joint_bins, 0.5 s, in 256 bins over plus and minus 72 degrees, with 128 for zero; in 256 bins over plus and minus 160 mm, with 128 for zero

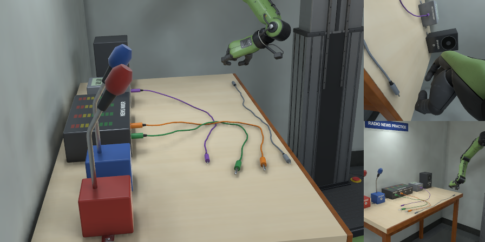R joints -49 36 106 -106 99, -34 -446 880, -68 1 -73, -10 -99 8, 14, tips 18 27 107, 17 67 108, 6 43 74, -10 40 66. Torso joints 870. Base. Camera 1542 -1118 1361, -89 26 -38, 30 95 -3

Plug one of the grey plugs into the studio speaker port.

141 119 101 144 122 37 128 128 128 128 128 128 128 128 128 128 128 128 128 128 128 128
